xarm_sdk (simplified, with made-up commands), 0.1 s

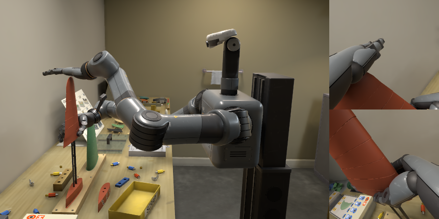R 632 -6 263, -4 92 -39, 100 6 5, 25, tips 20 28 125, 26 69 124, 6 69 123, -17 94 121. L 655 -51 415, 44 -25 -86, -75 44 -50, 28, tips 58 -103 74, 33 -143 97, 6 -153 101, -22 -144 97. Base. Camera 363 1148 610, -6 -98 -21, -100 6 2
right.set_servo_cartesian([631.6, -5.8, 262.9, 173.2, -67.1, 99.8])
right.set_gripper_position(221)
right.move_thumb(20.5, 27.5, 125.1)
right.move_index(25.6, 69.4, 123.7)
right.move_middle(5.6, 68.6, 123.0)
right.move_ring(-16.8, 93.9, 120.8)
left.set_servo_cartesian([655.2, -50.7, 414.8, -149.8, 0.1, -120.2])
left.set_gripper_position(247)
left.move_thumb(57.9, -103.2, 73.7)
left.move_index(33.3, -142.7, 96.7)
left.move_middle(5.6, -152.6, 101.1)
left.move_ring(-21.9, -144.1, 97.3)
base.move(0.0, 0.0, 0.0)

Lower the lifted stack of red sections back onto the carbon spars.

right.set_servo_cartesian([630.4, -5.7, 263.8, 173.0, -67.1, 100.0])
right.set_gripper_position(91)
right.move_thumb(23.0, 50.1, 117.9)
right.move_index(24.7, 59.1, 121.2)
right.move_middle(5.6, 58.9, 119.5)
right.move_ring(-17.2, 94.1, 120.8)
left.set_servo_cartesian([654.8, -50.5, 415.2, -149.8, 0.1, -120.2])
left.move_thumb(57.7, -103.3, 73.7)
left.move_index(33.3, -142.8, 96.6)
left.move_ring(-21.5, -143.6, 97.6)
